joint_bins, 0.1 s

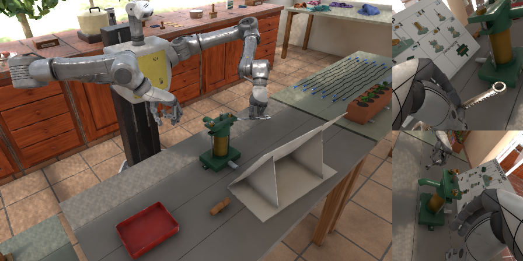R joints 100 82 -79 114 117 -56 -6, 595 -227 264, 0 0 -100, 51 86 0, 29, tips 15 28 134, 26 74 136, 7 73 135, -11 44 71. L joints 91 75 -95 116 91 -30 27, 644 201 114, -7 -19 -98, -80 60 -7, 0, tips 18 -39 123, 19 -62 124, 7 -49 68, -11 -46 60. Torso joints 596. Base. Camera 1269 -652 765, -63 53 -57, 65 76 -3

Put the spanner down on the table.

128 128 128 128 128 128 128 73 128 128 128 128 128 128 128 128 128 128 128 128 124 129 123 124 124 134 127 0 128 128 128 128 128 128 128 128 128 128 128 128 128 128 128 128
